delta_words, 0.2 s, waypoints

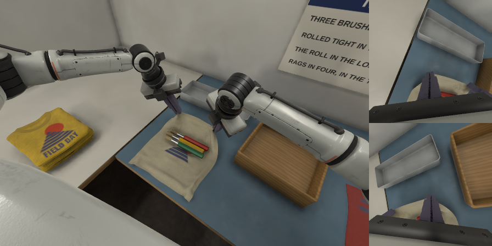R 119 455 387, 3 92 39, 45 33 -83, 2. L -28 456 479, 35 92 17, 93 -33 -12, 2. Base. Head 25 48. Camera 528, 0 74 67, 100 0 0

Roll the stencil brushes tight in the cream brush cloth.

R left 12 up 12 near 19 tipaway 2 cw 10 tipleft 6 open 1 L left 13 up 12 near 18 tipnear 6 ccw 10 tipright 4 open 1 E501500
